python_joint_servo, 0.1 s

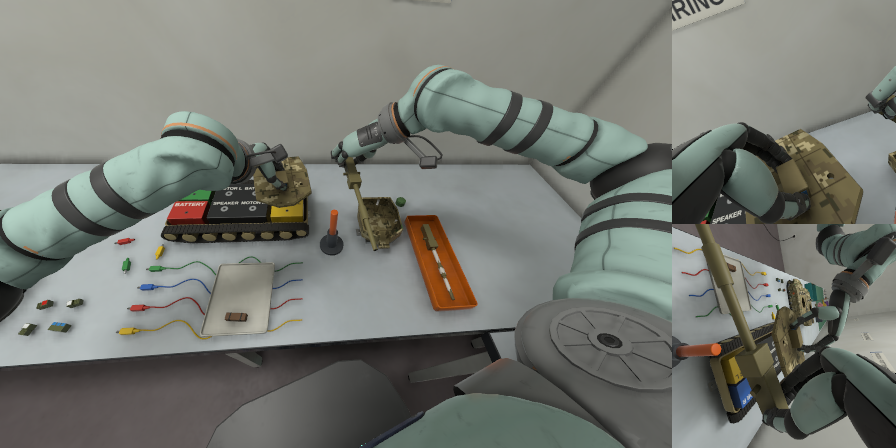R joints 65 85 -42 119 111 -58 -26, 510 -222 1027, 51 -6 -86, 13 99 0, 12, tips 12 25 104, 15 50 105, 3 50 105. L joints 81 32 -53 107 71 -92 115, 522 -77 1012, 3 -46 -89, -99 9 -8, 32, tips 12 -17 104, 17 -61 105, 3 -62 105. Torso joints 208. Base. Head -22 43. Camera 158 -33 1322, 55 -27 -79, -37 -93 6
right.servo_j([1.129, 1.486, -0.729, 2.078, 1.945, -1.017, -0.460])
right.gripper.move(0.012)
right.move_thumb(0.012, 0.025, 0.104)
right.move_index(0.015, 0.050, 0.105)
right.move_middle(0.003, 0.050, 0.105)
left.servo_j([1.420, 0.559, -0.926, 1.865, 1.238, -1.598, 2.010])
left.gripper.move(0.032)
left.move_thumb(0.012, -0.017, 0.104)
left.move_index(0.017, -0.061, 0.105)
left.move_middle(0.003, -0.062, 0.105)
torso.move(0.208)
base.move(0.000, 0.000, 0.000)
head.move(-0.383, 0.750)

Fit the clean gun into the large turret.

right.servo_j([1.134, 1.483, -0.731, 2.079, 1.942, -1.022, -0.452])
right.gripper.move(0.000)
right.move_thumb(0.014, 0.048, 0.096)
right.move_index(0.017, 0.035, 0.100)
right.move_middle(0.003, 0.044, 0.102)
left.servo_j([1.418, 0.564, -0.924, 1.869, 1.238, -1.597, 2.010])
left.gripper.move(0.018)
left.move_thumb(0.014, -0.040, 0.097)
left.move_index(0.017, -0.047, 0.102)
left.move_middle(0.004, -0.054, 0.103)
base.move(-0.003, -0.007, -0.092)
